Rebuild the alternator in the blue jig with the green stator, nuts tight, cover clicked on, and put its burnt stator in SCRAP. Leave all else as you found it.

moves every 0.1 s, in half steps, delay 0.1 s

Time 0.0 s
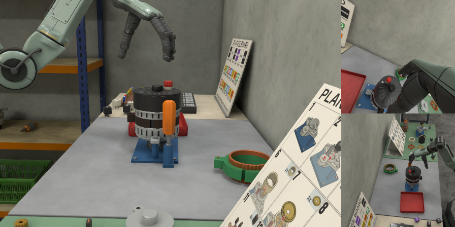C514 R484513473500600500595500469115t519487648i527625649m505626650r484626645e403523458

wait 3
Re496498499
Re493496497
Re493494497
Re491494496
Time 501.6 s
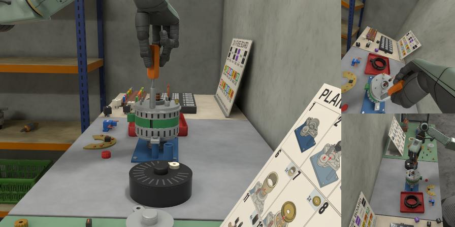C514 R490515454500600500555500583022t519533649i531575650m508575650r487548580e398489439

R500500500500574500500t503518495i499493498r500500496
R502500500500576498500i499491497m499493497r500500496
R500500502498576498500m499492497r500500497
R498498502498574500500r500500497
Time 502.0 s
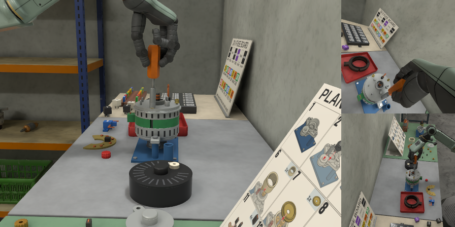C514 R490515454499600501591500540020t519538648i531576650m508576649r487548575e386493444

R500498500498572500500m500493498r500501497
R502498500498570500500
R502498500500572500500i498491498r500501497
R502498500500574500500
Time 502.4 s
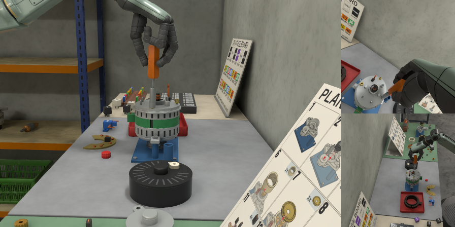C514 R489515454499600500599501487019t519537648i531576650m508575649r487549571e382495448

R500498502498574500500
R500500502498574500500r499502499
R502500502498574500500t502511497i499494498m500495498r500501499
R502498502500576502500t500502500i500499500m500499500r500499500
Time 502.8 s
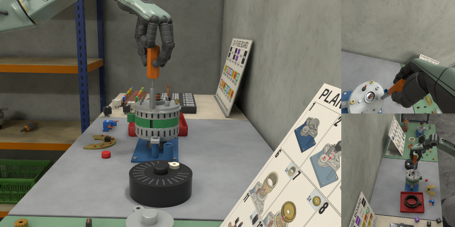C514 R489515454500600501577500436020t519537648i531576650m508575650r487550568e386493453

R500498500500566502500t500499500i500501500m500501500
R500498500498536502500r500499501
R500498500498512502500t500500499i500501500m500501500
Rt500499500i500501500m500501500
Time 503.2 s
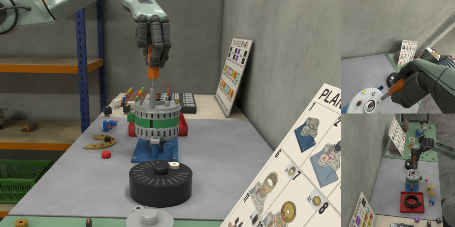C514 R490515454500600500542500409023t519535648i531578650m508577650r487549569e395489458

Rt500497500i500504500m500504500
Rt501495500i500505500m500505500r500499504
Rr500499507
Rr500499507
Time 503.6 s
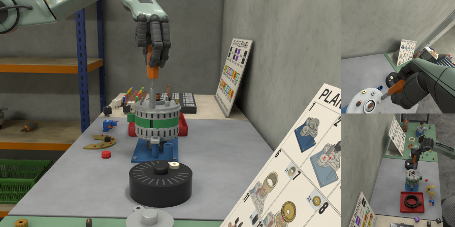C514 R490515454500600500541500409030t519532648i531581650m508580650r487549570e396489458

Rm500501500r500500506
hold
Rt500499501
Rr500500501
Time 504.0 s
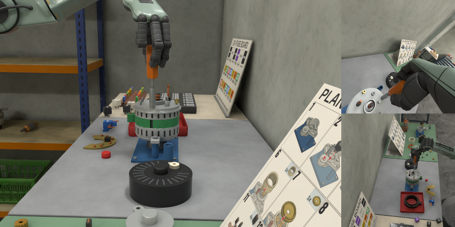C514 R490515454500600500541500409034t520530648i531583650m508583650r487548578e396489458

hold
hold
hold
hold
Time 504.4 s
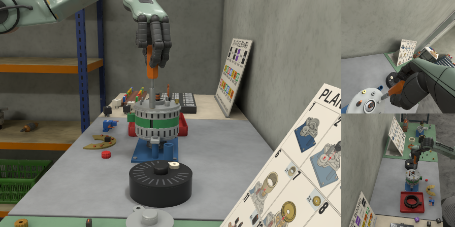C514 R490515454500600500541500409035t519529649i531583650m508583650r487548579e396489458

hold
hold
hold
hold
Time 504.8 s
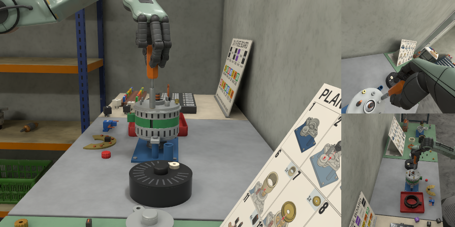C514 R490515454500600500541500409035t519529649i531583650m508583650r487548579e396489458

R500500500500470500500
R500502500500440500500
R498500500502430500500
R498498500502426498500
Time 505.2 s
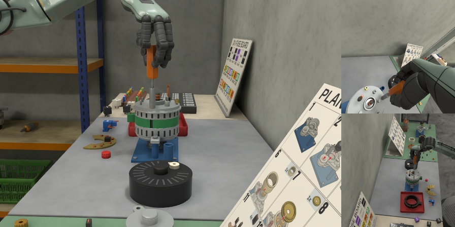C514 R490516454499600499560500420035t519529649i531583650m508583650r487548579e391491456

R500500498500426498500
R500500500500426498500
R500500500500426498500
R500500500500428500500
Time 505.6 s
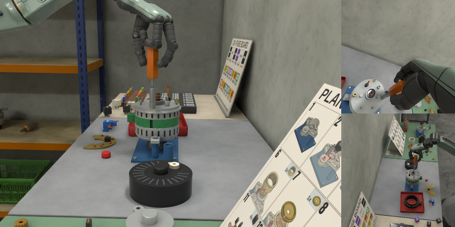C514 R490515454500600500593500464035t519529649i531583650m508583650r487548579e383494450

R500498498502430500500
R500500498502430500500
R500500500502428498500
R500500500502426498500t500502500i500497500m500499500
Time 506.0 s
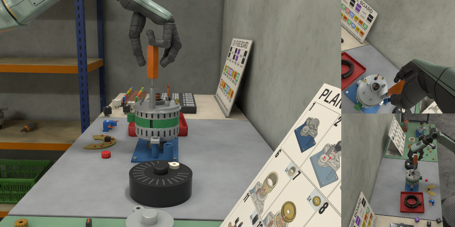C514 R490515454499600499599501517035t519529649i531583650m508583650r487548579e383494446

R500500498502426500500t500506500i500494500m500495500
R500498498500428500500t500506500i500493500m500492500
R500498498500450500500t500506500i500493500m500495500
R500500500t500502500i500495500
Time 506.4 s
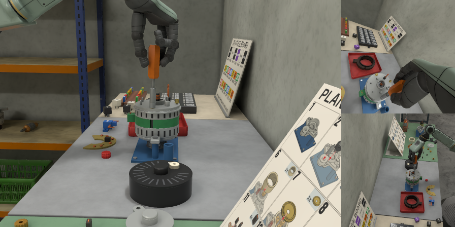C514 R490515454501600499574500567025t520534649i531578650m508578650r487548579e392491441

R500500502502520502500t500506498i499497499m500498499
R500500502502554502500t501513496i499495498m500495498r500500497
R498500502500570500500t502518494i499493497m500492496r500500496
R498500500498574500500i499492497
